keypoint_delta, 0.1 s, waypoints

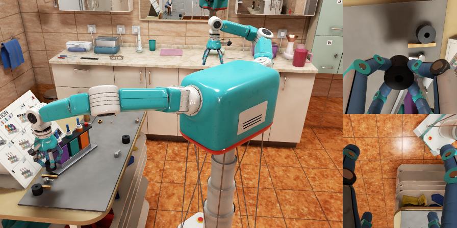R 243 549 1707, 0 100 0, -77 0 -64, 126, tips 0 -73 123, 72 0 123, 0 72 123, -72 0 123. L -474 725 964, -1 100 -1, -81 -1 -58, 33, tips 0 23 123, 24 0 123, 0 -24 123, -22 0 123. Base. Camera 868, 0 47 88, 100 0 0

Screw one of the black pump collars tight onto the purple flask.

R499501500500500500500500500i500500500r500500500 L492433591535500494468499507t500485494i479500490m500522490r521500489 B500500500
